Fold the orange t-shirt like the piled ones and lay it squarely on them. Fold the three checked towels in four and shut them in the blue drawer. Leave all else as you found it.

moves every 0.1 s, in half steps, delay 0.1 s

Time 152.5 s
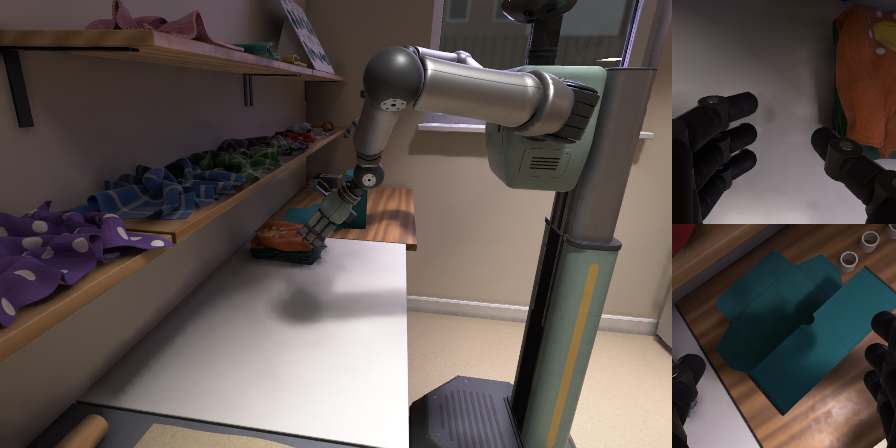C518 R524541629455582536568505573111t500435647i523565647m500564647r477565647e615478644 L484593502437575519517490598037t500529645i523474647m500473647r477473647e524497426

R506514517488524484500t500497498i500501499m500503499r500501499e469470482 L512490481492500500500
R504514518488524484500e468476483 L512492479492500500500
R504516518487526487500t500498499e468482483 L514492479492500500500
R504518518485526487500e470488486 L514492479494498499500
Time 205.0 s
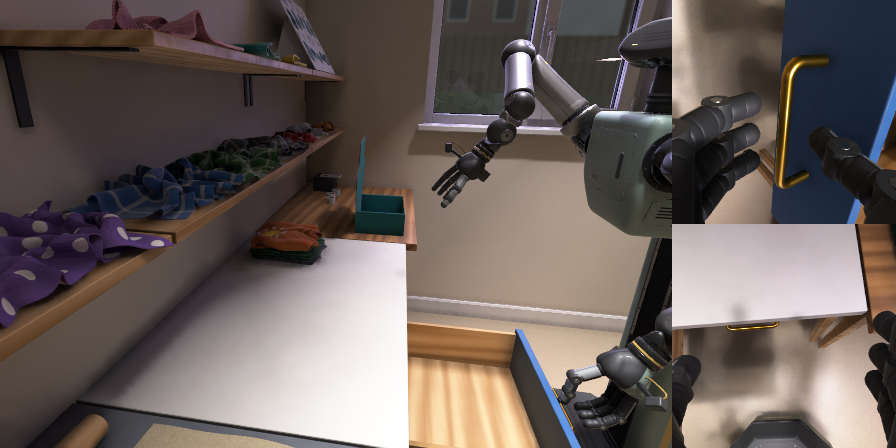C518 R581574535444582510518500598119t500431645i523567647m500567647r477567647e643474585 L620644406442581510420441514033t500527645i523476647m500475647r477476646e670529349

R502448502e504456501 L500446502e506448501
R502448502e504458501 L501450504e506450501
R502456502e500460500 L500456502e504458499
R502460502e498460498 L502458500e500460500
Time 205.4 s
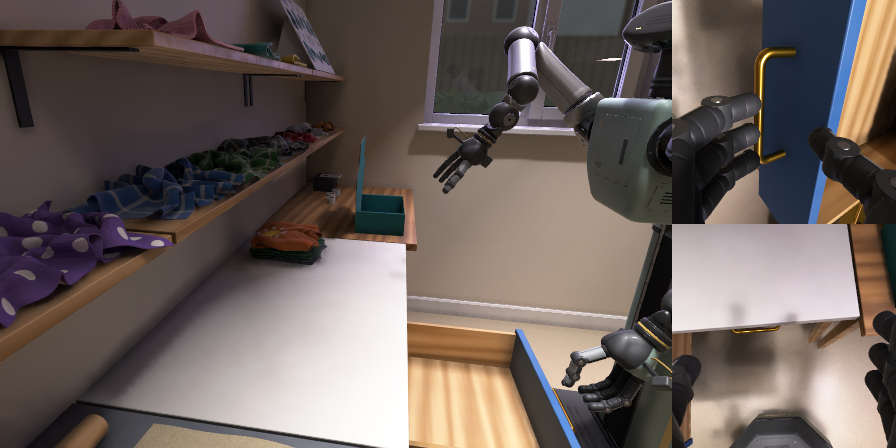C518 R581563535444582510518500598119t500431645i523567647m500567647r477567647e644465585 L620633407442581510420441514033t500527645i523476647m500475647r477476646e671519349

R502462502e496462499 L502460500500500500500e498460500
R502458502e498460498 L502460502e498460500
R502454502e500458500 L502454502e500456500
R503458503e498460498 L502458502e498458500
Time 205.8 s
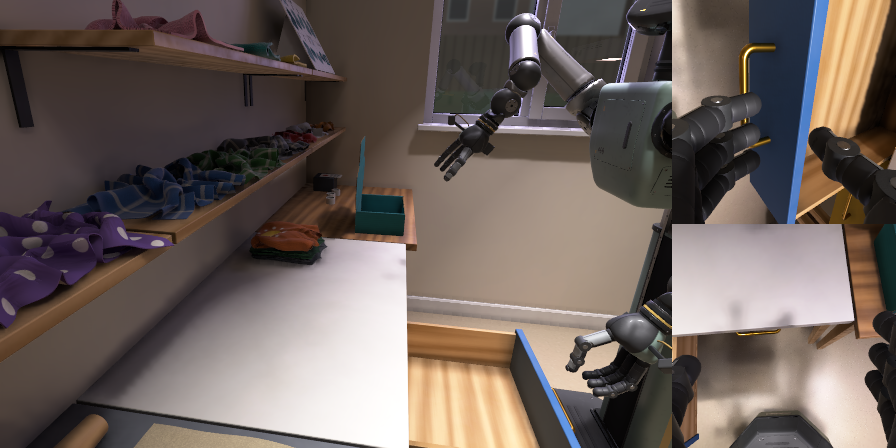C518 R581554535444582510518500598119t500431645i523567647m500567647r477567647e643456585 L620624406442581510420441514033t500527645i523476647m500475647r477476646e671510349

R505460503e498460498 L502460502e498462500
R502466502e493462497 L500464502e494466499
R502476500e491472496 L502476502e490476500
hold
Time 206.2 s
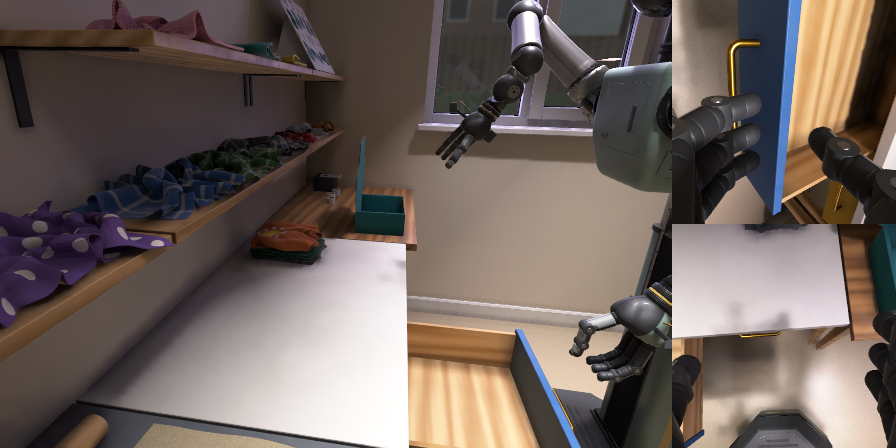C518 R581546535444582510518500598119t500431645i523567647m500567647r477567647e643447585 L620616406442581510420441514033t500527645i523476647m500475647r477476646e671501349

hold
hold
R503496503
hold
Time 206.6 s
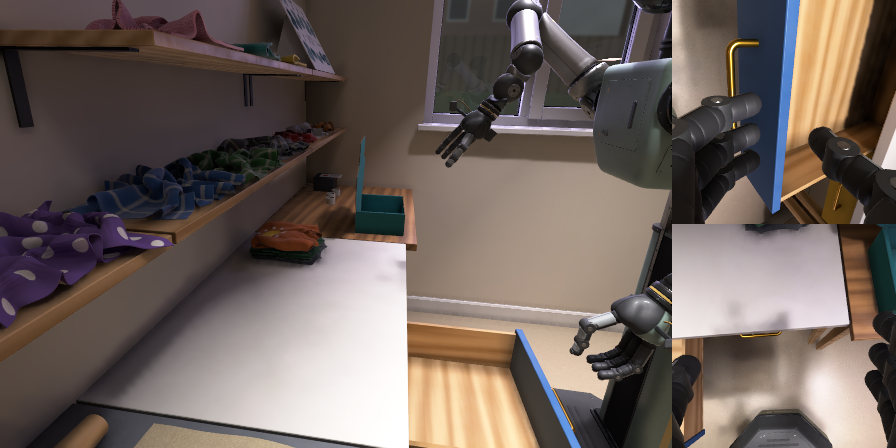C518 R581546535444582510518500598119t500431645i523567647m500567647r477567647e642446585 L620616406442581510420441514033t500527645i523476647m500475647r477476646e670500349

L497498503
R500498502500500502500 L479496509499500496500
R497496503501500504500 L461494517499500494500
R495496503501500506500 L440492525500500490500
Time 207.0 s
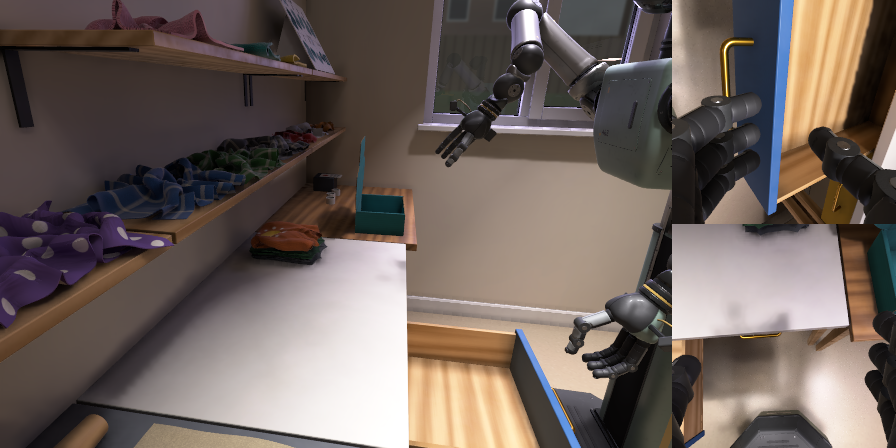C518 R581546535443582510518500598119t500431645i523567647m500567647r477567647e642446585 L617616407444582510419443514033t500527645i523476647m500475647r477476646e670500349

R493494504502500508500 L425490533499500488500
R491494504502500508500 L417486533497500486500
R491494504502500510500 L412484536497502484500
R491494504502500510500 L416482537497500484500
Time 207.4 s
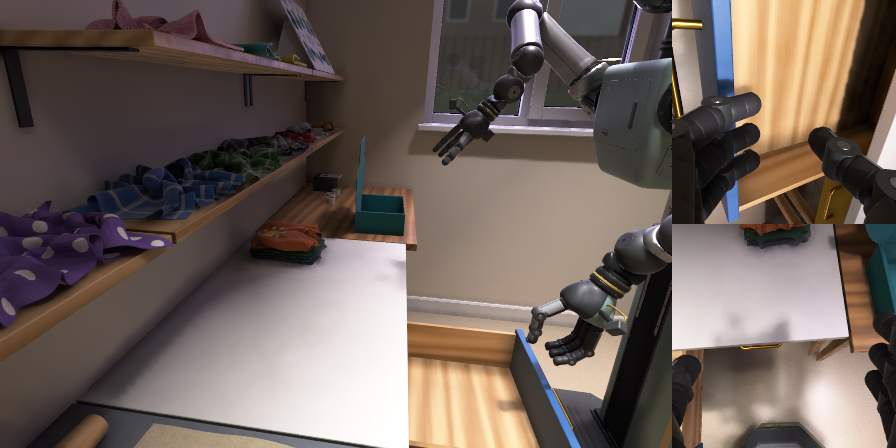C518 R579545536439578511518500598119t500431645i523567647m500567647r477567647e642446584 L600614414452587510414451515033t500527645i523476647m500475647r477476646e664504349

R491494504502500510500 L422482536497500484500
R491492506502500510500 L428482536496500482500
R491492506502500510500 L434480537494500483500
R491494506500500510500 L446480534493504485500
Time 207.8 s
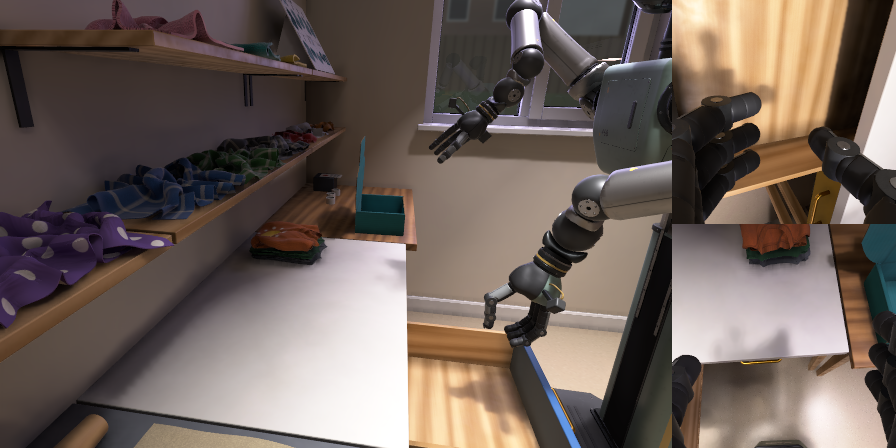C518 R576544536433573513518499598119t500431645i523567647m500567647r477567647e641445583 L582610421463592508409462516033t500527645i523476647m500475647r477476646e646513354

R491494504500500510500 L456478532494510489500
R491492504502500508500 L460476533491520496500
R491492506502500508500 L465474534488528501500
R489492506502500508500 L469472535488528503500
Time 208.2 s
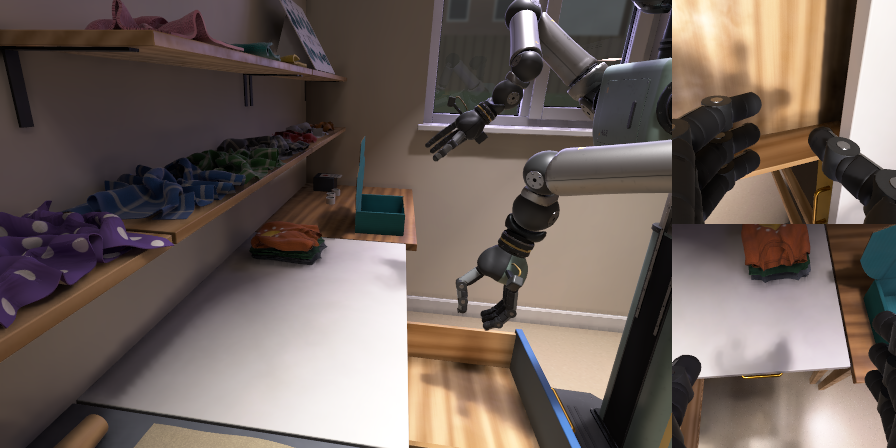C518 R573543537429569513518500598119t500431645i523567647m500567647r477567647e641446582 L572605428469595505409469528033t500527645i523476647m500475647r477476646e631517362

R490494508502500508500 L471468537489530505500
R489494506502500508500 L472466539487530505500
R489492506502500508500 L474464539487530505500e456490534
R489492506500500508500 L476462538488530503500
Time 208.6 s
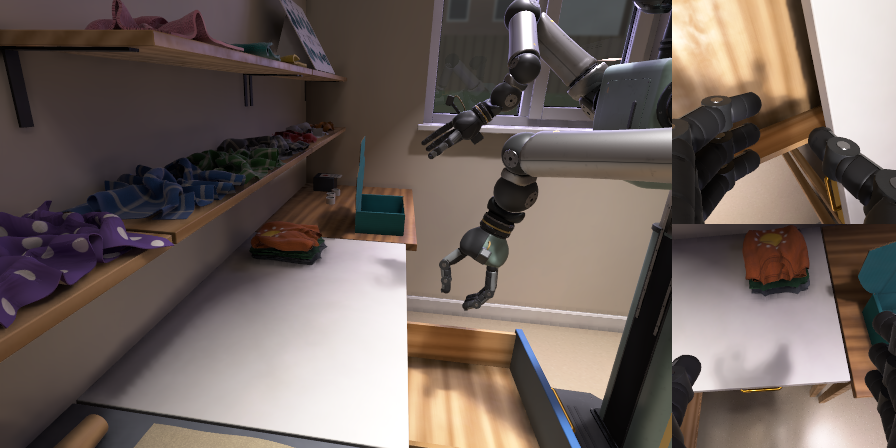C518 R570541538425564514518499598119t500431645i523567647m500567647r477567647e640446581 L565599436468595504419470550033t500527645i523476647m500475647r477476646e622517368

R490492508500500508500 L480460537488530503500e462476531
R490492508502500508500 L480458539489530505500e462466533
R490494508502500508500 L482458539489528505500e463456535
R491494506502500508500 L483460536488528503500e464452532
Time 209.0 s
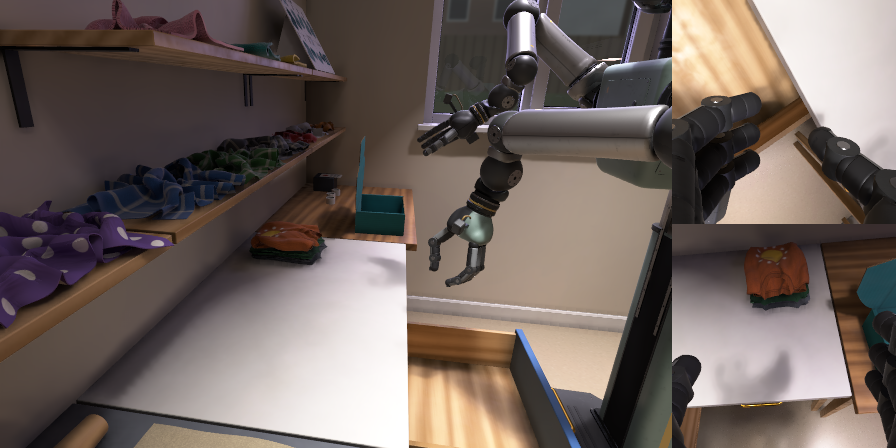C518 R567540540421560515518500598119t500431645i523567647m500567647r477567647e639447581 L560590444466594503434473570033t500527645i523476647m500475647r477476646e614512375

R491494506502500508500e496504501 L481458537488530503500e469448535
R491494506502500508500e496504499 L483456536489530505500e473450535
R489494506502500508500e496502501 L485456534489528505500e477452534
R491494506502500508500e496504501 L485458534490524510500e481454533
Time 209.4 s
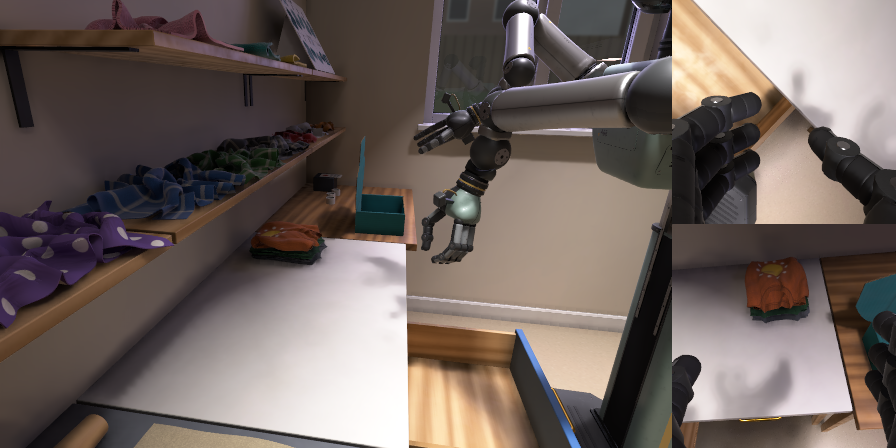C518 R564539541418555515518500598119t500431645i523567647m500567647r477567647e639447581 L556581451464593503452479585033t500527645i523476647m500475647r477476646e607501382

R491492506500500508500e496506501 L485458534489520517500e484458530
R491492506500500508500 L487458534491518523500e486466530
R491494506502500508500 L487456534491516526500e488466529
R491494506502500508500 L486458532491514526500e490464529
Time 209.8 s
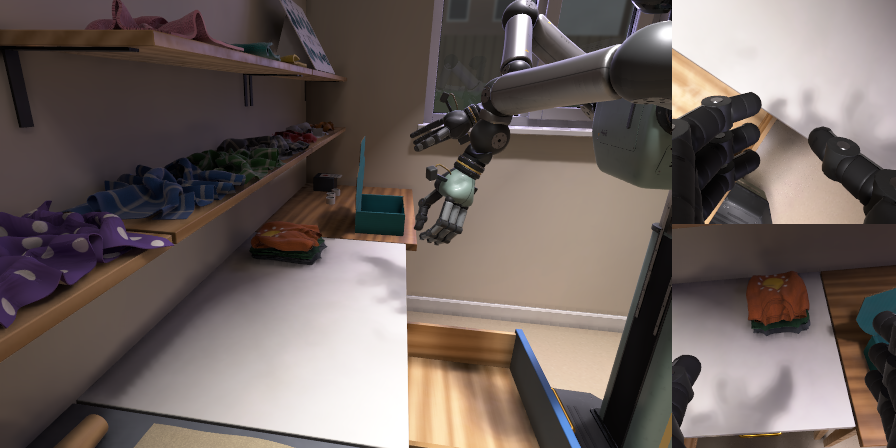C518 R561538542415550515518500598119t500431645i523567647m500567647r477567647e638447580 L552572458452588502468480593033t500527645i523476647m500475647r477476646e604491388

R489494506502500508500 L486458532493512526500e490470529
R489494506502500508500e492514510 L488456531494514528500
R491494506502500508500e489520517 L488454531492514528500
R493494506502500508500e490522519 L488454531491514526500
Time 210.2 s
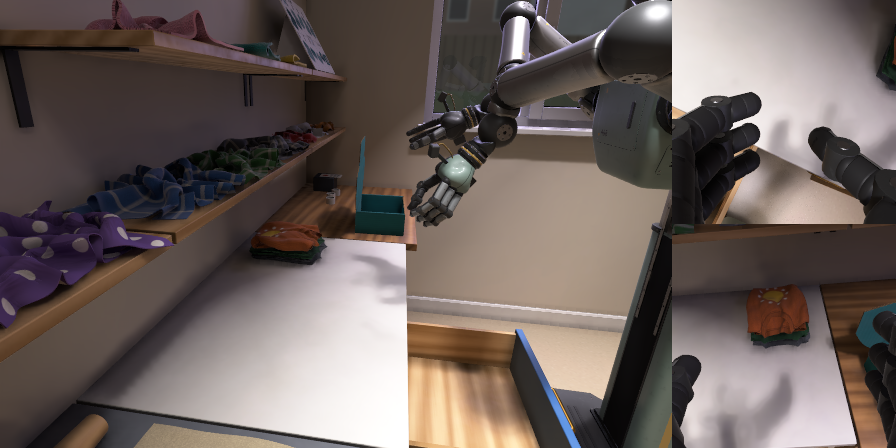C518 R558537543412545516518500598119t500431645i523567647m500567647r477567647e637449580 L548563465436576503482481596033t500527645i523476647m500475647r477476646e602485394

R491494506500500508500e491518514 L488452531492514528500e492470530
R491494504500500508500e492514510 L490454531492514528500e497460533
R491492504502500508500 L490452529492514528500
R491492506502500508500 L490452529492514528500
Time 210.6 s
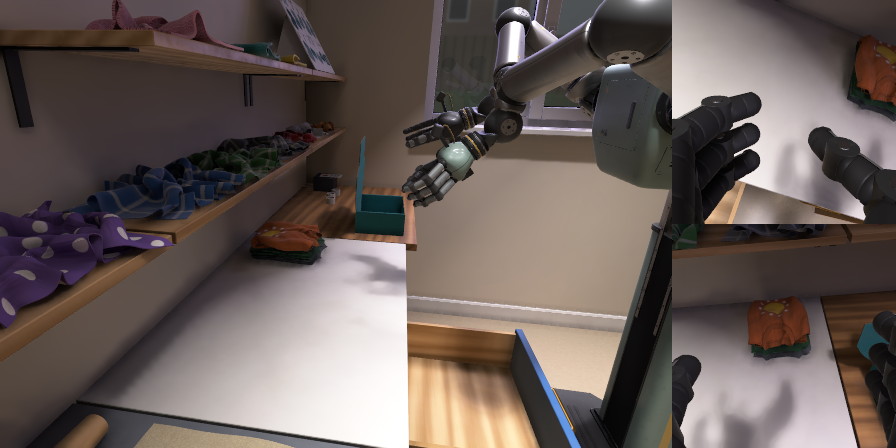C518 R555536544410540516518500598119t500431645i523567647m500567647r477567647e635452583 L544553471422562506496485599033t500527645i523476647m500475647r477476646e601478400

R493494504502500508500 L491452526492514528500
R493496504502500508500 L491450526492514528500
R493496504501500506500 L491452526491512526500
R493494504501500506500e494514510 L493454526493512524500
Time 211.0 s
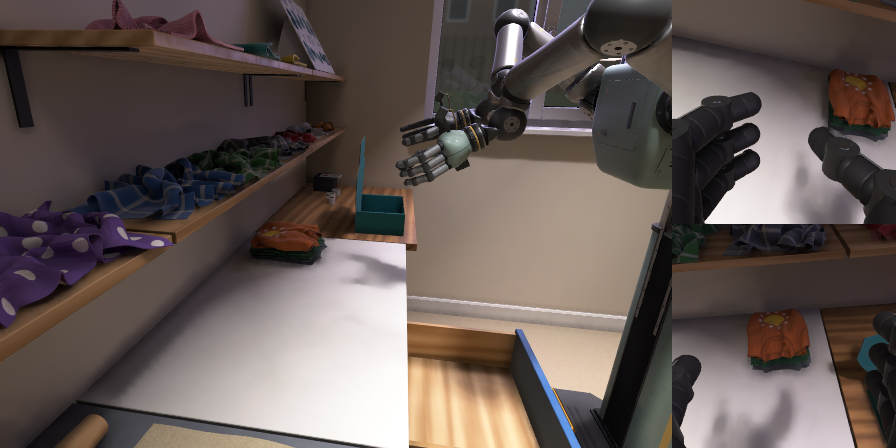C518 R553534545408535517518500598119t500431645i523567647m500567647r477567647e634454582 L541542477411545511509492599033t500527645i523476647m500475647r477476646e600475403

R493494506501500506500e493520516 L496458521495510522500
R497496503501500506500e494518518 L499468515496508517500
R498496502e493518516 L500476510497506513500e499508494
L501488506e497512495
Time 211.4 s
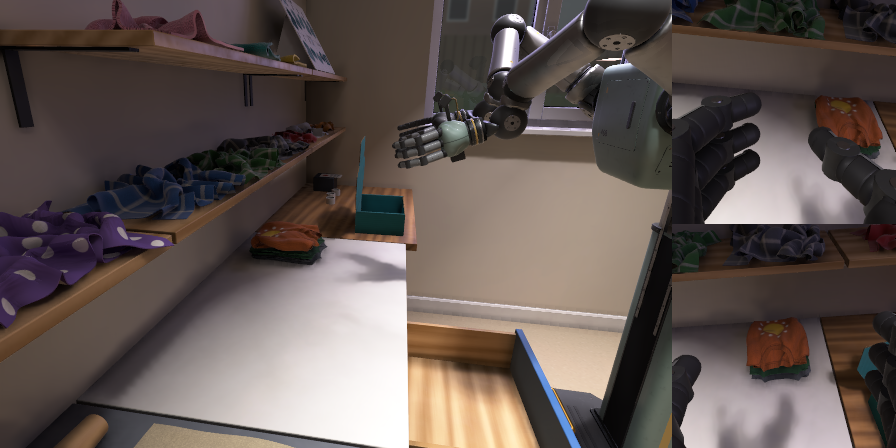C518 R551534546407531517518499598119t500431645i523567647m500567647r477567647e633457585 L539534481407532516517499599033t500527645i523476647m500475647r477476646e601473405

L502496502
hold
hold
hold
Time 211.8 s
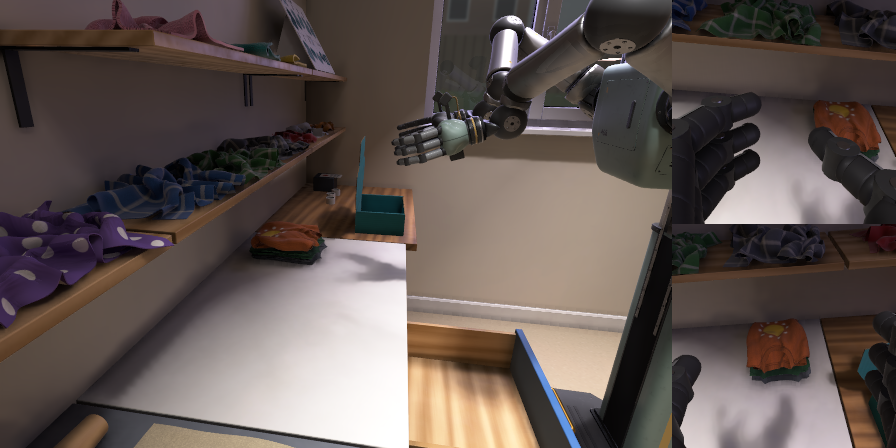C518 R551533546406531517518499598119t500431645i523567647m500567647r477567647e632458586 L539533482406531517517499598033t500527645i523476647m500475647r477476646e600474404

hold
R504498501 L505498503
hold
R504498501
L504500501
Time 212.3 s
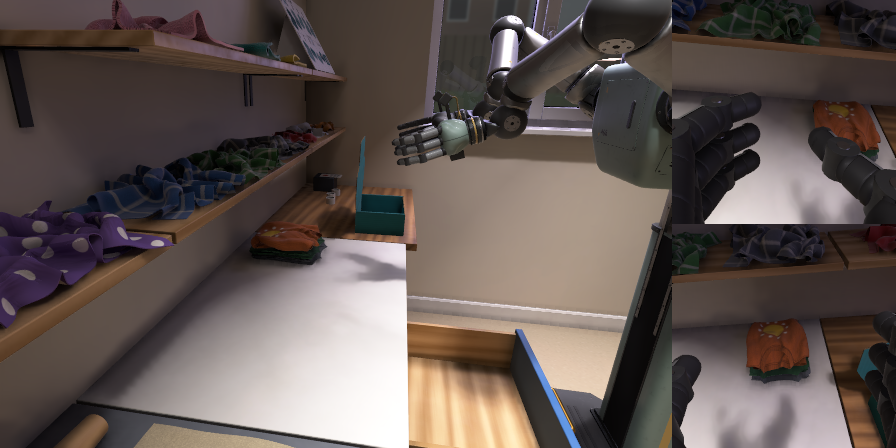C518 R551533547406531517518499598119t500431645i523567647m500567647r477567647e632458586 L539533482406531517517499599033t500527645i523476647m500475647r477476646e600474404

hold
hold
Lt500503501i500495501m500497501r500494502
Lt500516504i500478503m500484503r500474504
Lt500530504i500447497m500467503r500447498
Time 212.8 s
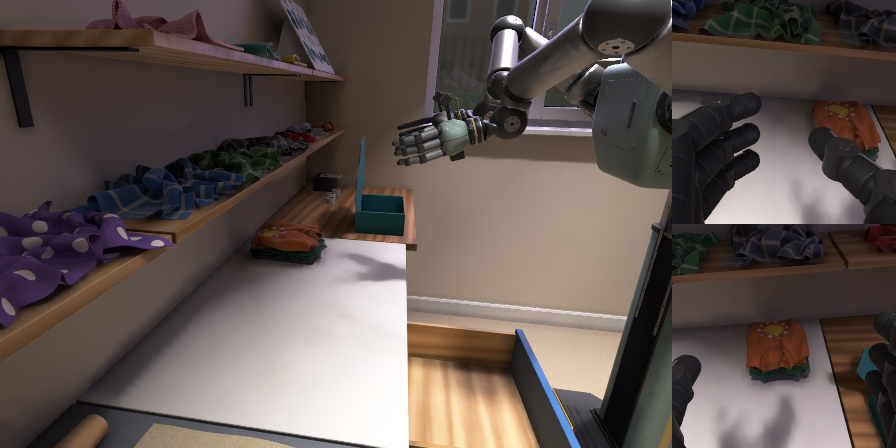C518 R551533547406531517518499598119t500431645i523567647m500567647r477567647e632458586 L539533482406531517517499599034t500527645i523475647m500475647r477475647e600475404

Lt500541500i500436487m500458499r500437486
Lt500537496i500448481m500466496r500450480
Lm500481496
Li500487490r500487490
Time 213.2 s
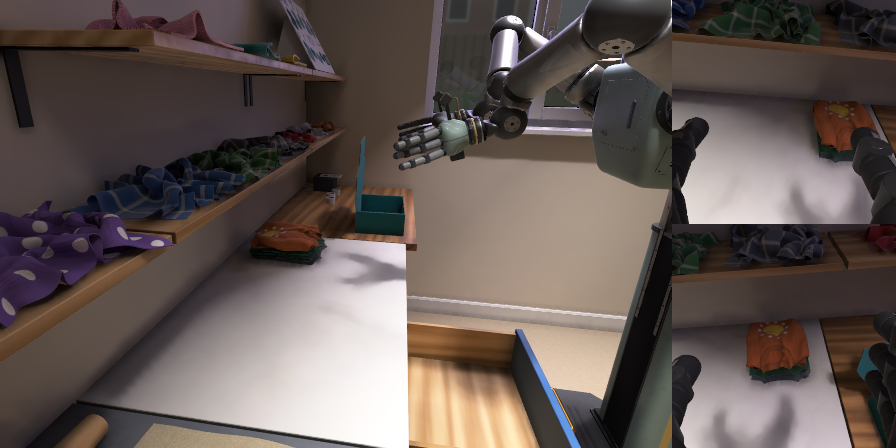C518 R551533547406531517518499598119t500431645i523567647m500567647r477567647e632458586 L539533482406531517517499599113t500564649i523410639m500433649r477411639e600475404

Lt500505498
Lt500502499
Ri500503499r500503499
Rt500498500i500511496m500502500r500511496
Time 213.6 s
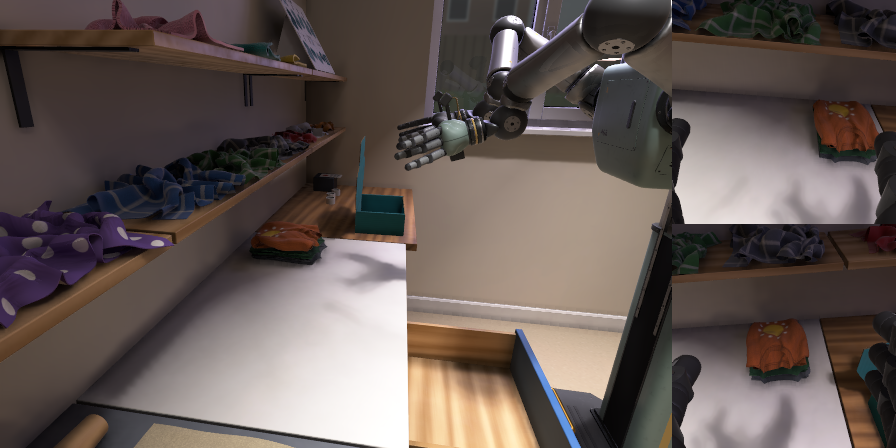C518 R551533547406531517518499598119t500431645i523567647m500567647r477567647e632458586 L539533482406531517517499599126t500575645i523398629m500426647r477398630e600475404

Rt500496500i500524490m500505500r500520492
Rt500494500i500526487m500506500r500527487
Ri500520489r500522488
hold
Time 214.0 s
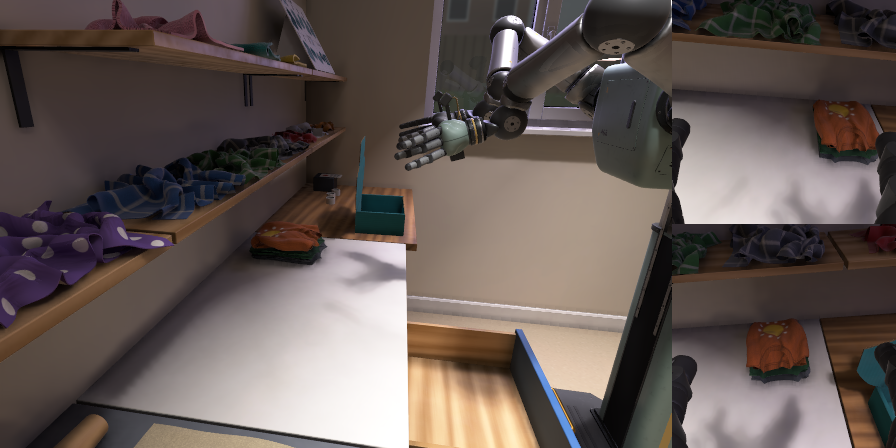C518 R551533547406531517518499598126t500427645i523589639m500573647r477587640e632458586 L539533482406531517517499599126t500576645i523397629m500426647r477398629e600475404

Ri500506496r500507494
Ri500505496r500505496
hold
B501503500
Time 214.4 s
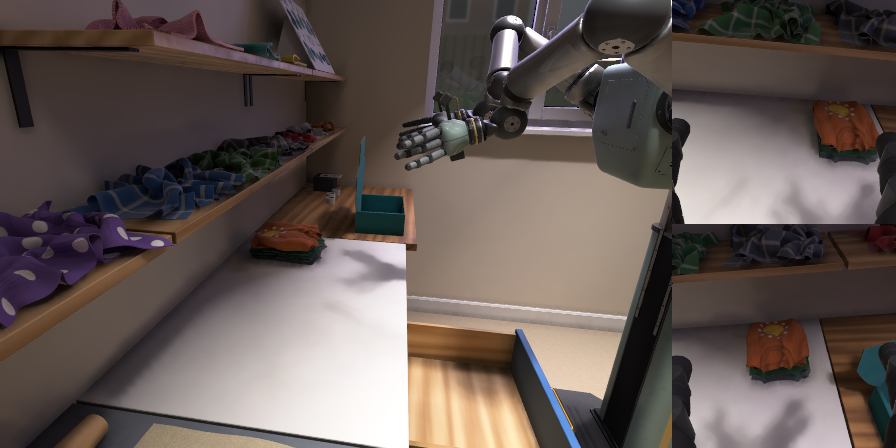C518 R551533547406531517518499598126t500424645i523601631m500574647r477601630e632458586 L539533482406531517517499599126t500576645i523397629m500426647r477398629e600475404

B506509500
B512518500
R497500495500500500500 L499500494500500500500 B518528500
R494502491 B522536500
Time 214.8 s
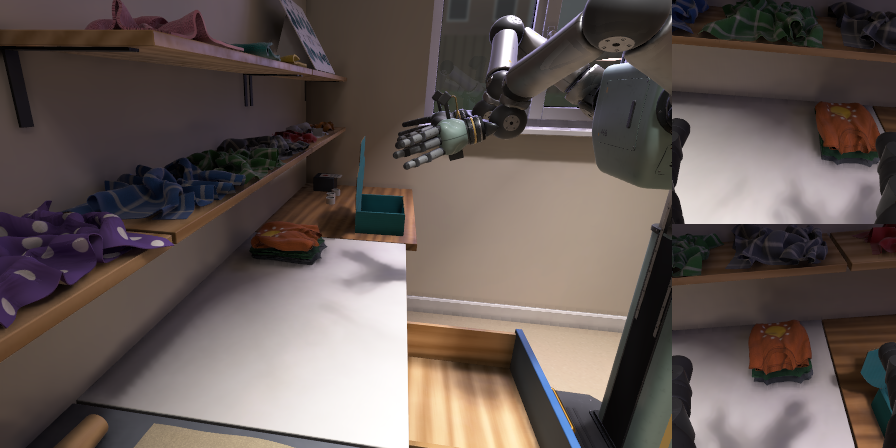C518 R549533544406531517518500598126t500424645i523603629m500574647r477603629e629458583 L537533480406531516517500599126t500576645i523397629m500426647r477398629e597475401

B527543499
B530548499
B534553500
B535556500
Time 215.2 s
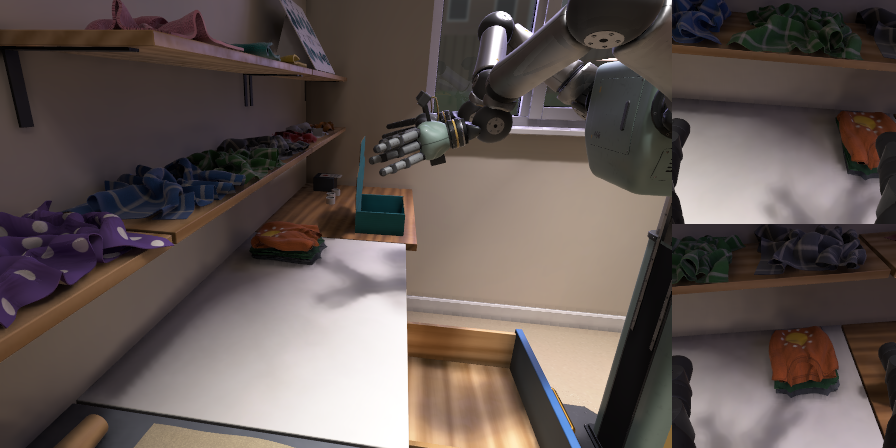C518 R534533528406531517518500598126t500424645i523603629m500574647r477603629e615458567 L522533463406531517517500598126t500576645i523397629m500426647r477398629e583475385

B535556499
B535556499
B534553500
L507496505 B531550500
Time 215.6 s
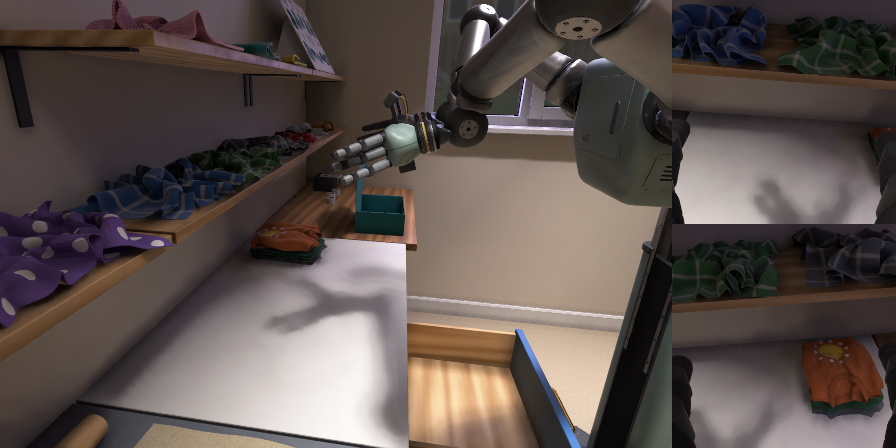C518 R514534507407531517518500598126t500424645i523603629m500574647r477603629e596458546 L502534442406531517518499598126t500576645i523397629m500426647r477398629e563474364

B528545500
B524539500
B520532500
B514523500
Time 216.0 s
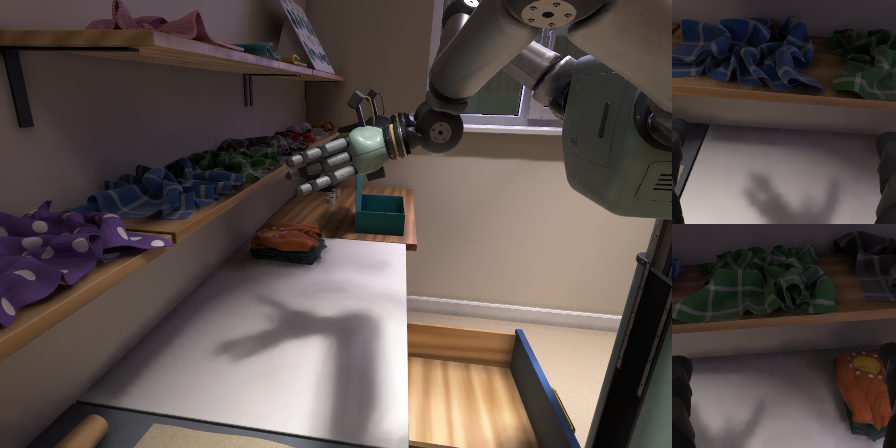C518 R497533489407531517518500598126t500424645i523603629m500574647r477603629e579458529 L486533424406531517518499598126t500576645i523397629m500426647r477398629e547474347

B509514500
hold
hold
hold
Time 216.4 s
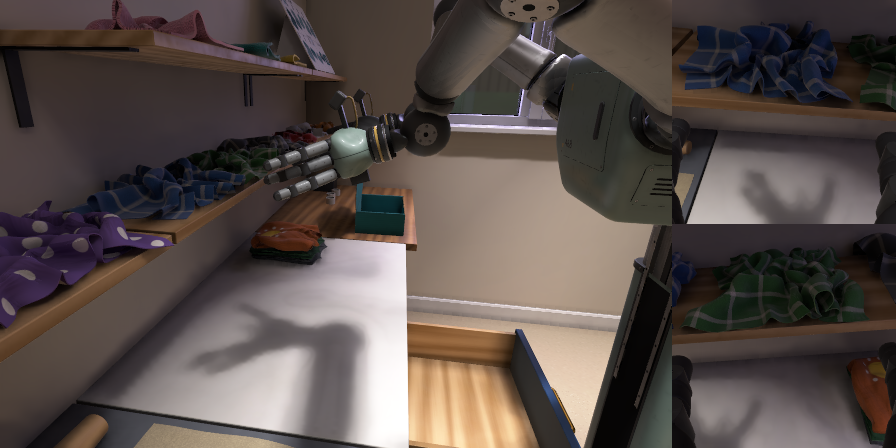C518 R492533483407531517518499598126t500424645i523603629m500574647r477603629e574458523 L480534418406531517518499598126t500576645i523397629m500426647r477398629e541474341

hold
L499502496500500500500
hold
hold
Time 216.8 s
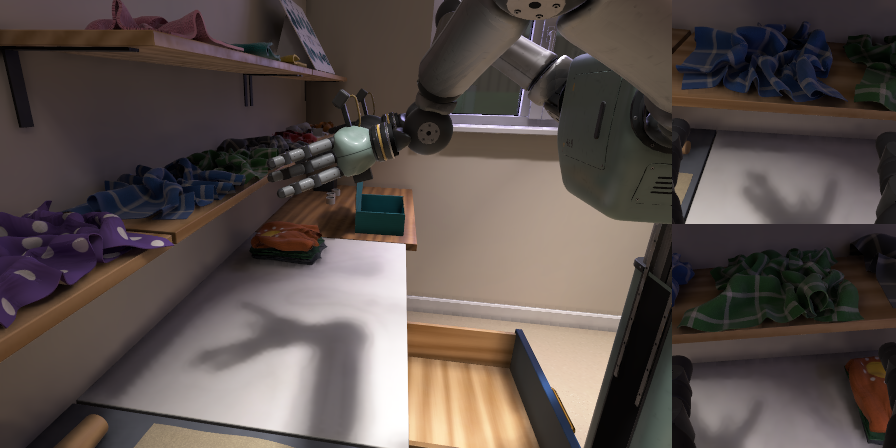C518 R493533484406531517518500598126t500424645i523603629m500574647r477603629e574458523 L481533419406531517518500598126t500576645i523397629m500426647r477398629e541475341

hold
hold
hold
R501498504500500498500t500502500m500498500 L501498506500500498500t500498500m500502500
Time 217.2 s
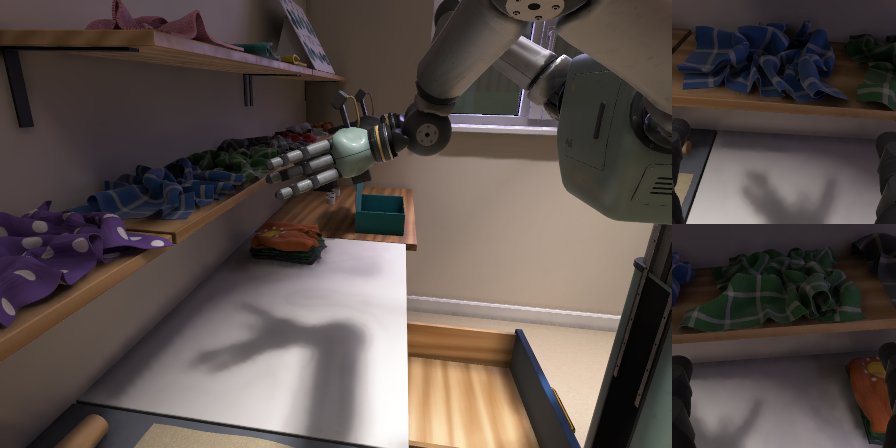C518 R492533484406531517518500598126t500424645i523603629m500574647r477603629e574458523 L481533419406531517518500598126t500576645i523397629m500426647r477398629e541475341

R500498510499502496500t500506500m500494500 L500498510499498496500t500494500m500505500
R500498516499502496500t500508500m500491500 L498498519499498496500t500491500m500508500
R499498523499502494500t500510499m500490499 L497498525499498494500t500490500m500510500
R498498527496504493500t500509499m500490499 L496498528498496492500t500490499m500510499
